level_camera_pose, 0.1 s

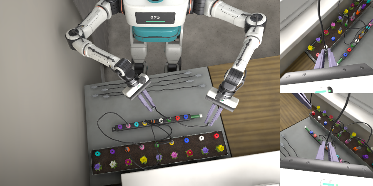R -15 1091 316, 44 76 -48, -71 -4 -71, 14. L 257 1096 241, -26 81 -53, -85 8 53, 14. Base. Camera 2081, -6 94 34, 100 6 0
R496773329544576452429496429014 L564774310474581447415508553014 B500500500

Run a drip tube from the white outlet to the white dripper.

R502784326547572449427499431000 L563779305469574440412502548000
